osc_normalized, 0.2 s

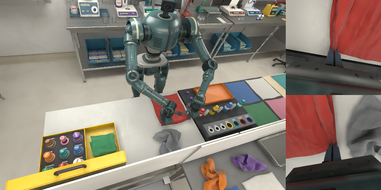R 543 -96 19, 1 0 -100, 100 -2 1, 2. L 545 122 19, 0 8 -100, -100 3 0, 2. Base. Camera 950 -508 961, -57 28 -77, 30 94 13

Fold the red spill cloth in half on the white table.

[-0.035, 0.004, 0.129, -0.007, -0.057, 0.016, 1.00, -0.037, 0.001, 0.130, -0.014, -0.075, -0.001, 0.99, 0.000, 0.000, 0.000]
